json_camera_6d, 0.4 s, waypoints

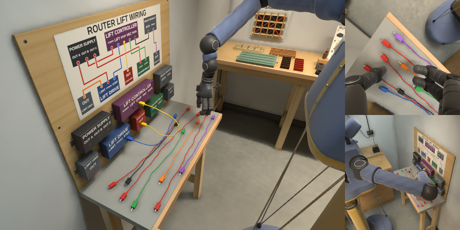R 162 -29 1217, -8 81 58, 19 58 -79, 63, tips 0 -51 176, 15 33 162, -15 35 163. Base. Camera 768, 0 -81 -58
{"arm": {"position": [0.162, -0.029, 1.217], "rotation": [0.978, -0.047, 0.204, 0.193, 0.581, -0.790], "gripper": 0.063, "thumb": [0.000, -0.051, 0.176], "index": [0.015, 0.033, 0.162], "middle": [-0.015, 0.035, 0.163]}, "base": [0.000, 0.000, 0.000]}

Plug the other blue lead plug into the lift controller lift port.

{"arm": {"position": [0.137, -0.030, 1.223], "rotation": [0.991, 0.131, -0.004, -0.079, 0.577, -0.813], "gripper": 0.035, "thumb": [0.000, -0.031, 0.159], "index": [0.015, 0.023, 0.160], "middle": [-0.015, 0.024, 0.160]}, "base": [0.000, 0.000, 0.000]}
